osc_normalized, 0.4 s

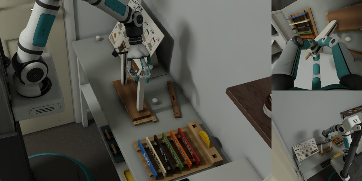R 518 -30 245, 1 -50 -87, 92 33 -19, 58, tips 0 -18 146, 18 -5 146, 42 58 147, -14 17 148, -68 -22 147. Base. Camera 55 -1212 1360, 26 68 -69, 95 -32 4

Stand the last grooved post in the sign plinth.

[-0.005, 0.000, -0.016, 0.000, 0.000, 0.000, 0.45, 0.000, 0.000, 0.000, 0.000, 0.000, 0.000, 0.000, 0.000, 0.000, 0.000, 0.000, 0.000, 0.000, 0.000, 0.000, 0.000, 0.000, 0.000]
